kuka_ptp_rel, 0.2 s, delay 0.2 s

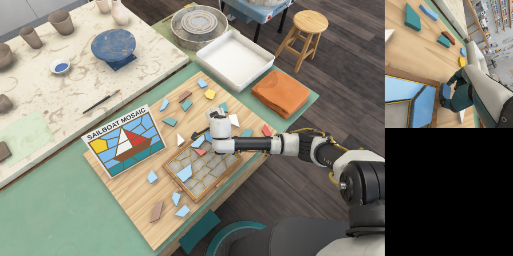R joints -11 39 96 -3 -83 66, 308 -556 29, -25 -15 -96, 46 -89 2, 21, tips 15 21 125, 15 69 126, 7 44 74, -10 41 66, -21 39 60. Torso joints 460. Base. Camera 330 -31 924, 8 -48 -87, -99 -13 -1

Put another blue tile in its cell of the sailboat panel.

PTP_REL {A1 -0.28, A2 0.80, A3 1.00, A4 0.74, A5 -0.79, A6 0.24}
GRIP(4.1)
SET_thumb({thumb_x 0.0, thumb_y 3.9, thumb_z -2.1})
SET_index({index_x 0.5, index_y -3.3, index_z -1.7})
SET_middle({middle_x 0.0, middle_y 0.1, middle_z -1.1})
SET_little({little_x 1.0, little_y 0.0, little_z -1.1})
